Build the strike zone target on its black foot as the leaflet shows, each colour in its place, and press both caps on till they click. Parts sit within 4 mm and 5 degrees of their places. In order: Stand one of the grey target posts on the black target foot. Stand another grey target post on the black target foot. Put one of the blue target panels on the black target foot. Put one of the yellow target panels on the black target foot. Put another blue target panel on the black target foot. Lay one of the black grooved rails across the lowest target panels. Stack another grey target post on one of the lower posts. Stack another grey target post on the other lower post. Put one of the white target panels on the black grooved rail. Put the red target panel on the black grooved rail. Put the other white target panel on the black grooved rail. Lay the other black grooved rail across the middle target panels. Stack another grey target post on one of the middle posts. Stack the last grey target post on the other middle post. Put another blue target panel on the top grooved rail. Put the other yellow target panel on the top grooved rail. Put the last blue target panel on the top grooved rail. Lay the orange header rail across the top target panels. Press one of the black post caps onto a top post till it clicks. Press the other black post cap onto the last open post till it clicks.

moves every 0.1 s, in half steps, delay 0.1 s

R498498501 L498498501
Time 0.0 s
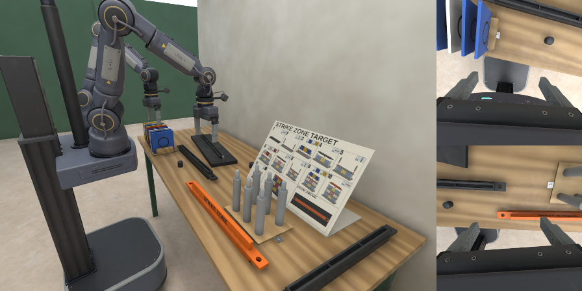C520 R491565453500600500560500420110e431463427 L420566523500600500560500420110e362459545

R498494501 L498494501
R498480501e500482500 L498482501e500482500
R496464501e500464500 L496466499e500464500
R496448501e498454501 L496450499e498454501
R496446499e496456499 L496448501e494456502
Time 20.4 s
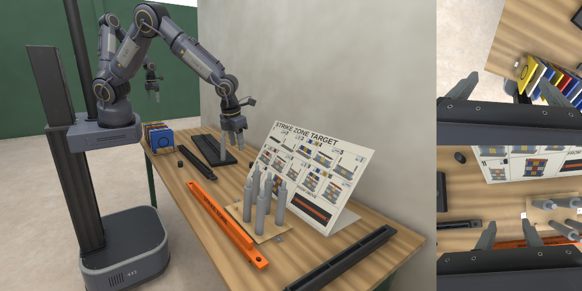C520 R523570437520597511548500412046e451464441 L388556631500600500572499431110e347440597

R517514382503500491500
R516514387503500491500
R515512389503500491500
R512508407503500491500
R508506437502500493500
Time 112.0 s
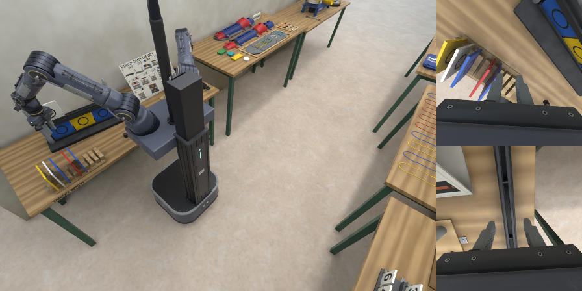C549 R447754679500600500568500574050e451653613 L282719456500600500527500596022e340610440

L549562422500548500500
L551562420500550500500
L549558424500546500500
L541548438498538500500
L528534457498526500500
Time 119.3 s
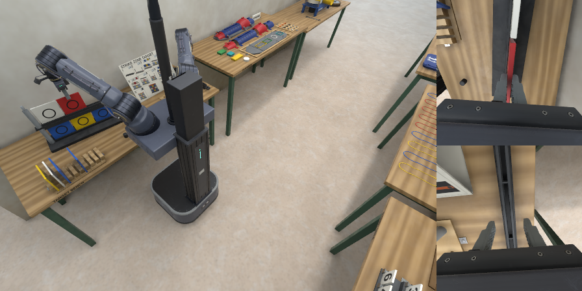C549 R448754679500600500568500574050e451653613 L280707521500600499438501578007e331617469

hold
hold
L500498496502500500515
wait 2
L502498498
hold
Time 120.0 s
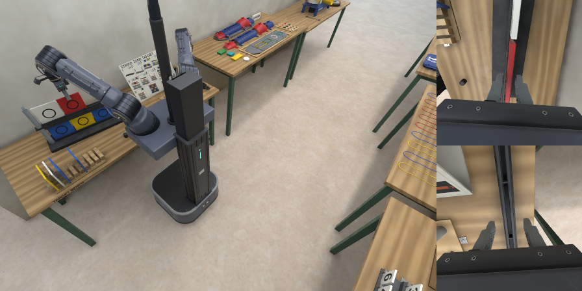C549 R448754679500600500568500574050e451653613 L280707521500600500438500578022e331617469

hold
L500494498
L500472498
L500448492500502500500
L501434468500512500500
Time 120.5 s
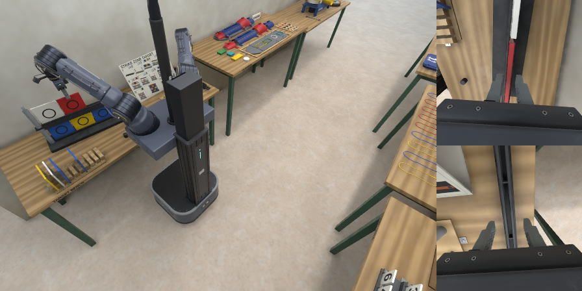C549 R447754679500600500568500574050e451653613 L280703521500600500438500578022e332616469

L501440438500524500500
L500482410500534500500
L498524394500540500500
L499546388500542500500
L499550388500542500500
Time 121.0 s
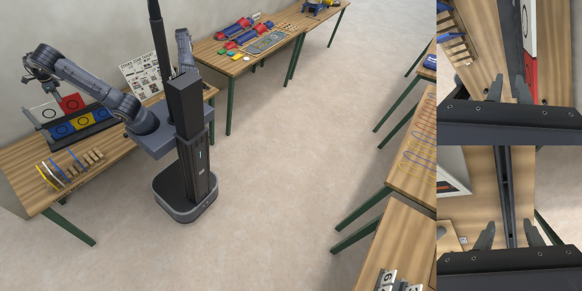C549 R448754679500600500568500574050e451653613 L280699498500600500465500594022e338609454

L499550390500542500500
L499550388500542500500
L499550388500542500500
L499550390500542500500e498514448
L499550390500544502500
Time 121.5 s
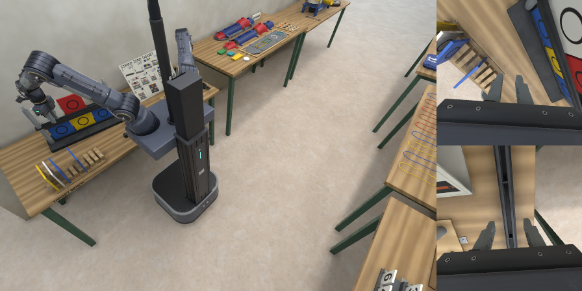C549 R448754679500600500568500574050e451653613 L280713469500600501502499600022e339611440

L499548390500544502500
L499548390500542500500
L498548392498542500500
L499550390498542500500
L498550392500542500500
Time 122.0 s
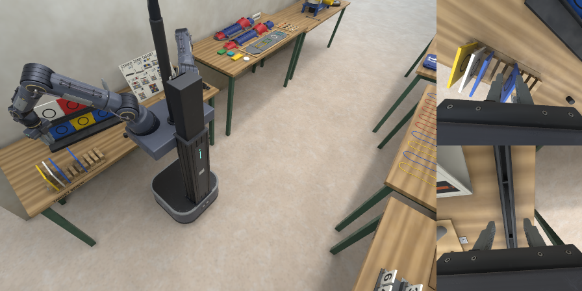C549 R447754679500600500568500574050e451653613 L279726441500600500540500592022e338617427

L498548394500542500500
L500546396500542502500
L499536418500532502500
L501528438500524500500
L499512470
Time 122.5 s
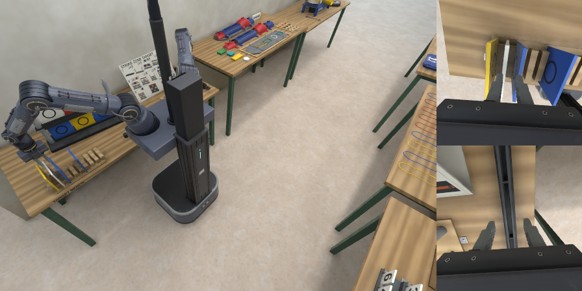C549 R447754679500600500568499574050e451653613 L279737417500600501566499575022e337626416

hold
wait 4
L502498500
hold
hold
hold
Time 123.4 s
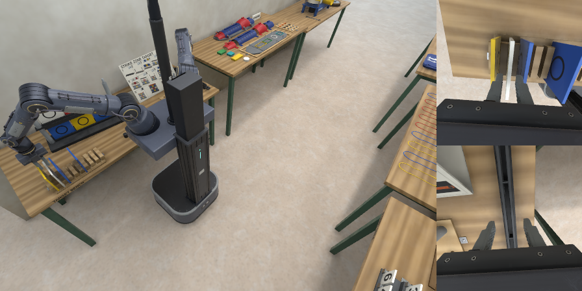C549 R447754679501600500568499574050e451653613 L279737416500600501567499574022e337626415

L502518500e494514492
L504538502
L504548500
L502540500500502502478
L500524500
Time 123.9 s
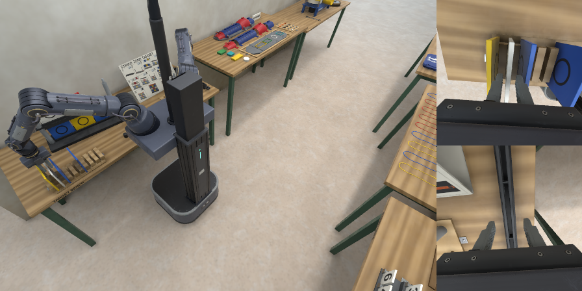C549 R447754679501600500568499574050e451653613 L279746417500600501567500574022e335631414

L502508500500500500500
hold
hold
hold
hold
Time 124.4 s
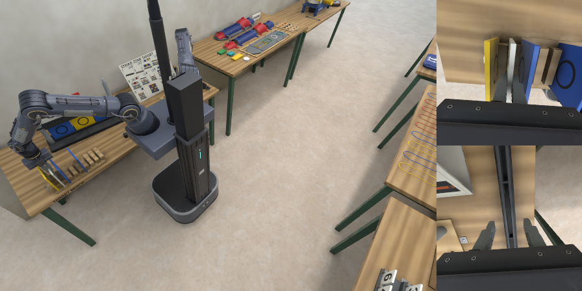C549 R447754679501600500568499574050e451653613 L279747417500600501567500574008e334632414

hold
L502472500
L502442500
L502408500
L502390498
L504378502500498500500
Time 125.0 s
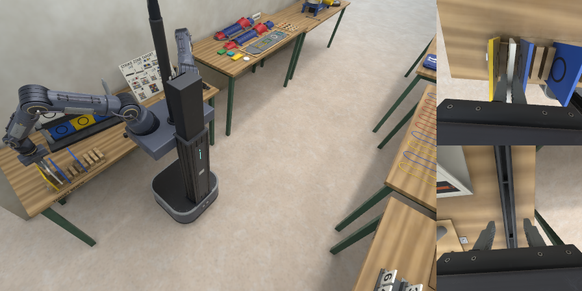C549 R447754679501600500568499574050e451653613 L279737417500600501567500574008e338626415

L510382510500496500500
L519388529500488500500
L526396549500480500500
L539420572500472500500
L548442588500464500500
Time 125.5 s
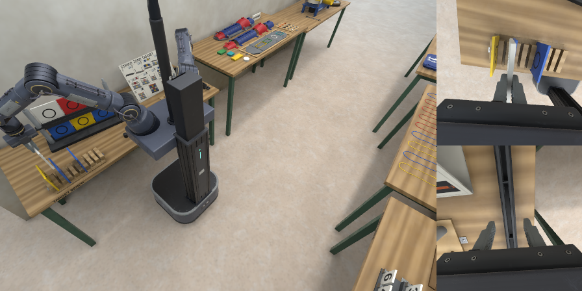C549 R447754679501600500568499574050e451653613 L283707422500600500561500579007e350608422

L556470596502460498500e539466528
L556488602502458498500
L554500606502458500500
L552502610500458500500
L546504608500458500500
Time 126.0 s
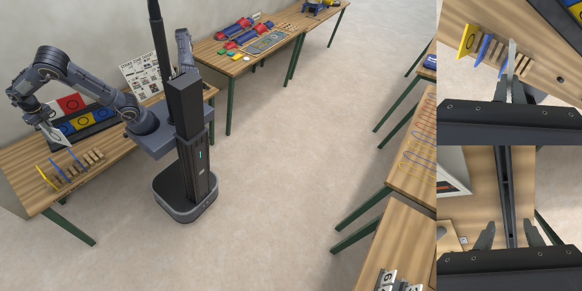C549 R447754679501600500568499574050e451653613 L297700451499600500526500597007e361598432

L541504614502458500500
L535504614502460500500
L529502615502460498500
L521502615502462498500
L517502617502464500500
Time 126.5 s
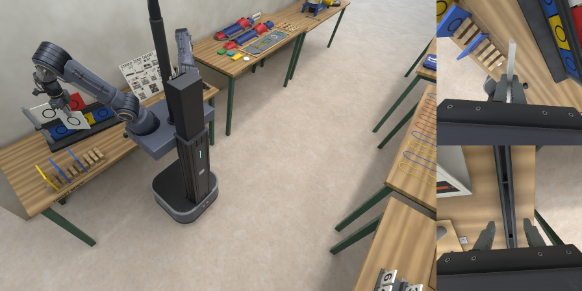C549 R447754679500600500568499574050e451653613 L306701479500600500493500600007e356599437

L515502621500464500500e444526548
L511502621500464500500e444530556
L509502618502464500500e447530566
L509502616502464502500
L509500616502466500500
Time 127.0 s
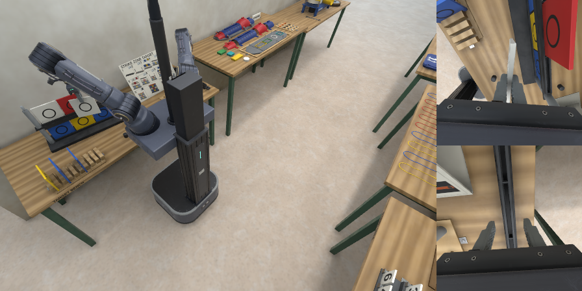C549 R447754679501600500568499574050e451653613 L309702514500600500459500591007e341607454

L510502608502468500500
L508500586502474500500
L506500560500482502500
L503498532500490500500
L502498508502496500500
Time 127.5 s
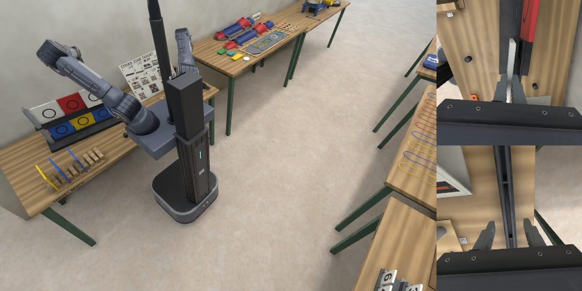C549 R448754679500600500568500574050e451653613 L311702537499600500439500579007e336612470

hold
hold
hold
hold
L498500498
L498500496
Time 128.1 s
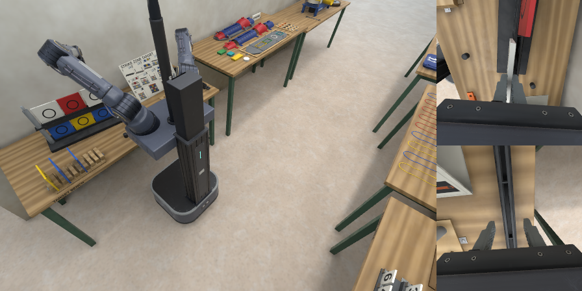C549 R448754679500600500568500574050e451653613 L311702538500600501438499579007e336612470

L498498496
hold
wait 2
L498498498
L496500502
L494500504
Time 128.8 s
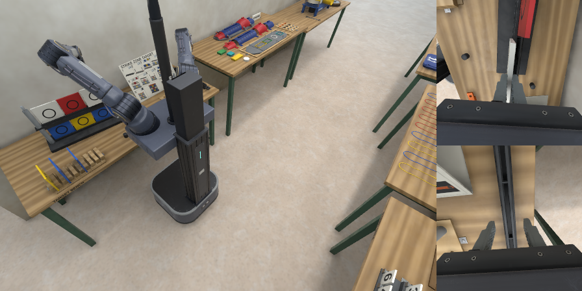C549 R448754679500600500568500574050e451653613 L310702537500600501438499579007e336612470

L494500506
L494498504
L494498504
L494498504
L496498504
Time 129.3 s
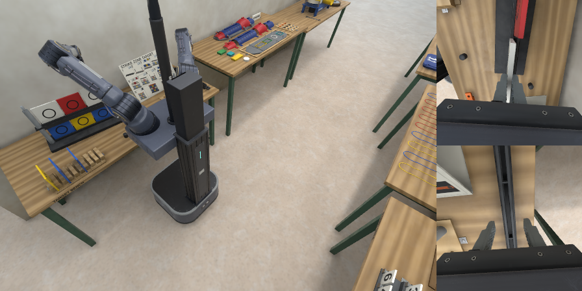C549 R448754679500600500568500574050e451653613 L308702539500600501438499579007e336613471

L494498506
L494498506
L496502504
L498504500
L500506498
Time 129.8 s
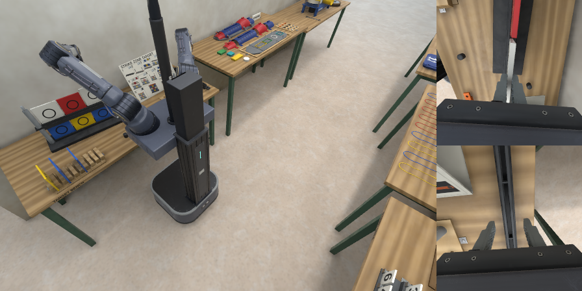C549 R448754679500600500568500574050e451653613 L307703541500600500438499579007e335614473

L500508496
L500508498
L500508498
L500508498e492510502
L500508498e492510502
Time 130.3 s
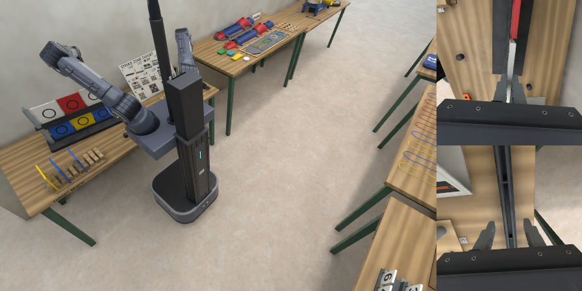C549 R448754679500600500568500574050e451653613 L307705541500600500438499579007e334616474

L500508498e494508502
L500508496
L500506496
hold
L500504498
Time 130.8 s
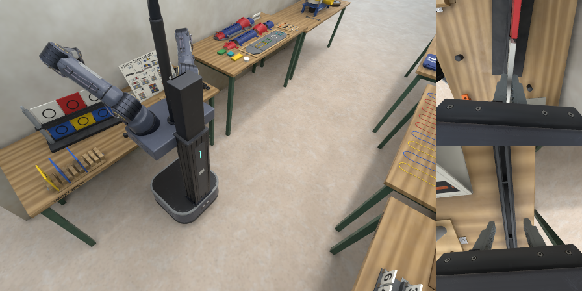C549 R448754679500600500568500574050e451653613 L307707541499600500438499579007e333616474

hold
hold
R498518498 L500504496502500500515
R496540498 L500502496
R496564498
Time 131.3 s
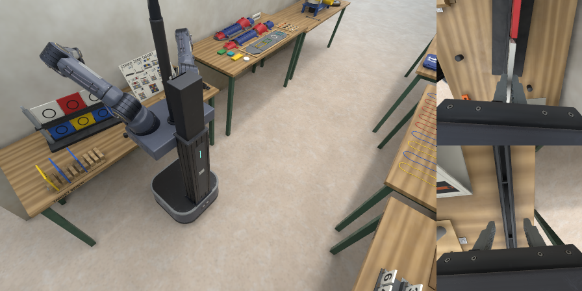C549 R447757679500600500568500574050e451656614 L307707541499600500438499579007e333616474

R496570500
R498562498
R500546498500500500472 L500496496
R500524498 L502474496
L500454496
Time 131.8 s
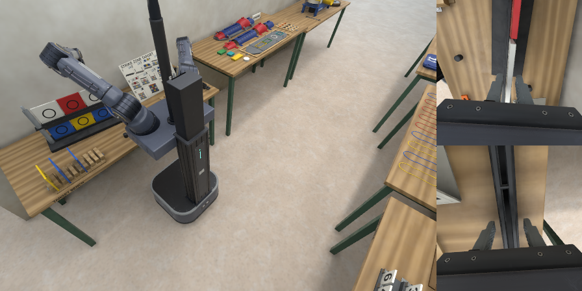C549 R447772679501600500568500574050e451669615 L307707541499600500438499579022e334616473

R502498498502500500500 L500444498
L500450498
R500498498 L502468498
hold
hold
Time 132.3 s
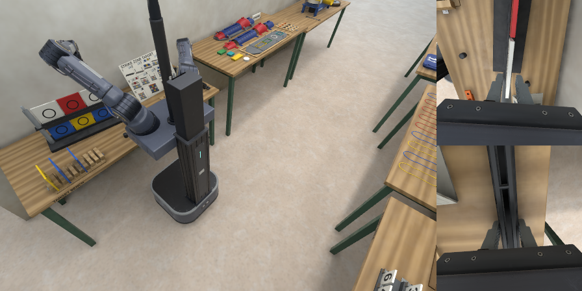C549 R447773679501600500568500574032e451669615 L307696541499600501438499579022e336612472

hold
L503504474500512500500
L506510448500524500500
L511516418500536500500
L514520400500544500500
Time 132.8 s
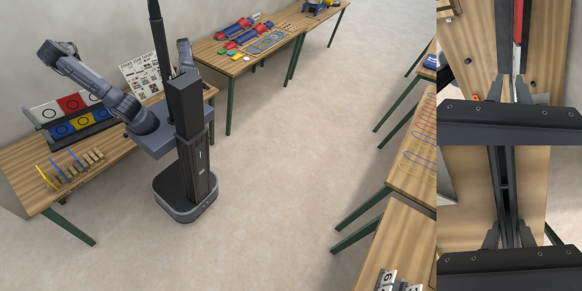C549 R447773679501600500568499574032e451669615 L308698535499600501448499585022e337611468

L514522393500550500500e515482423
L514522393500552500500e519484425
L514522395498550498500e525484433
L517522391498550500500e533482437
L517522391500552500500
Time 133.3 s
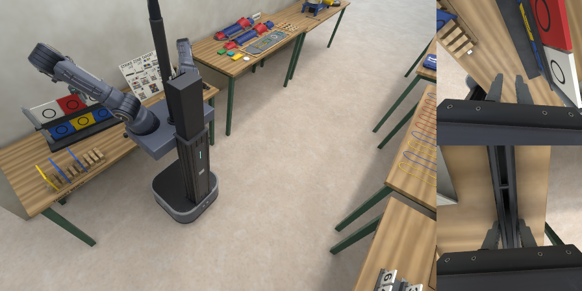C549 R447773679501600500568499574032e451669615 L312704505499600501494499600022e345604445

L517522391500552500500
L514522395498550500500
L514520398498548500500
L513516416500540500500
R500494498 L508510442500528500500
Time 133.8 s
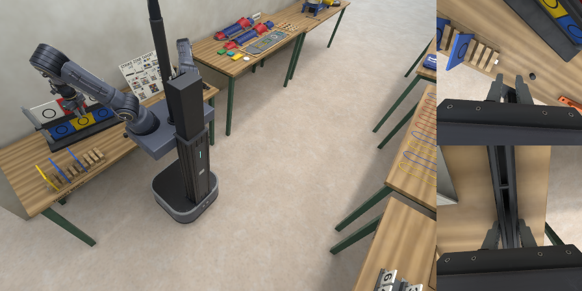C549 R447773679501600500568499574032e451669615 L316710479499600501536499593022e356599435

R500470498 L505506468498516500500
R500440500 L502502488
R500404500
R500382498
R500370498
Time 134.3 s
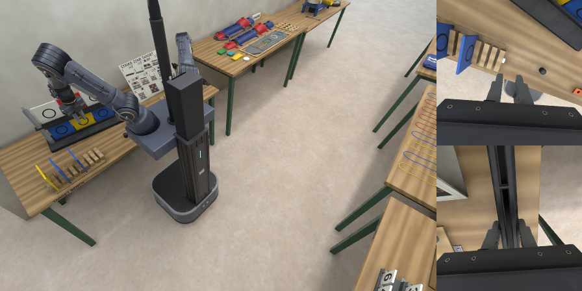C549 R447759679501600501568499574032e451659614 L317711475499600500543500590022e358599434

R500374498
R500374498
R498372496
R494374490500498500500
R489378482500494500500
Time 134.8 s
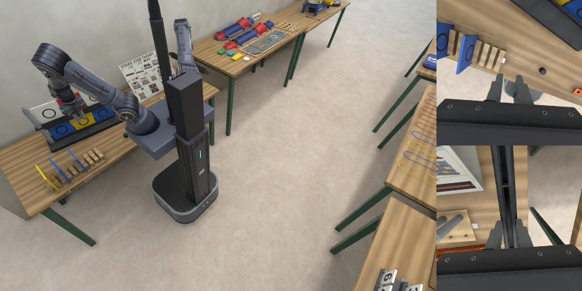C549 R446726679500600501568499574022e452637608 L317711475499600500543500590022e358599434

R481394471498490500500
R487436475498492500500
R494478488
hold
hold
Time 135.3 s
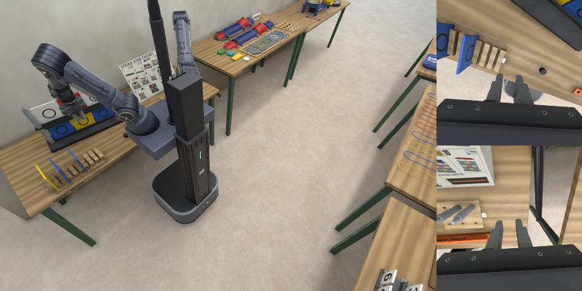C549 R443709674501600500564500577022e453624601 L317711475499600500543500590022e358599434

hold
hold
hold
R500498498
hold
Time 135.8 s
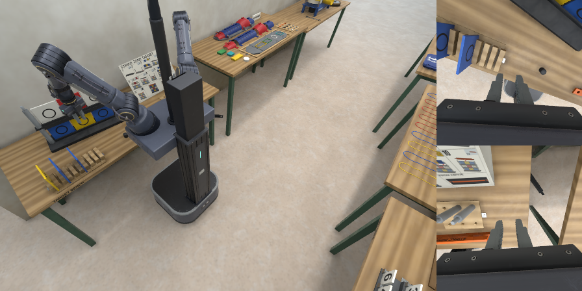C549 R443709674500600500564500577022e452624601 L317711475499600500543500590022e358599434

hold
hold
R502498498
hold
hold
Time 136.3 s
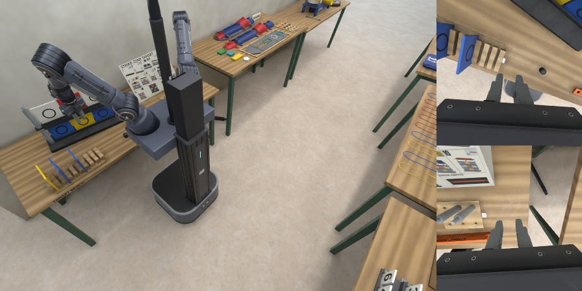C549 R443709674500600500564500577022e452624601 L317711475499600500543500590022e358599434

hold
R519498479500508500528
R540498458500518500500
R563498437500530500500
R577498421500538500500
